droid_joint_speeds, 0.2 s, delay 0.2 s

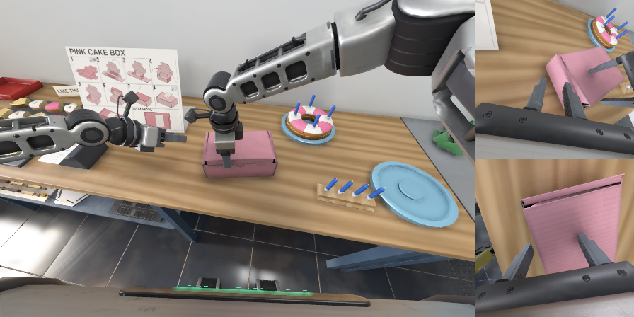R joints 106 -1 -121 86 105 -60 -15, 434 47 97, 9 1 -100, 99 8 9, 77. L joints 81 73 -102 117 81 -22 19, 466 197 124, 52 -57 -63, -52 -80 30, 29. Torso joints 461. Base. Head 2 52. Camera 115 3 477, 62 2 -79, 3 -100 0

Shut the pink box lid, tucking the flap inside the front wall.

[-0.06, -0.02, -0.03, -0.02, -0.03, 0.02, 0.02, 0.27, 0.09, 0.19, 0.04, 0.03, -0.16, -0.19, -0.52, 0.71, 0.000, 0.000, 0.000, 0.00, 0.00, 0.00]
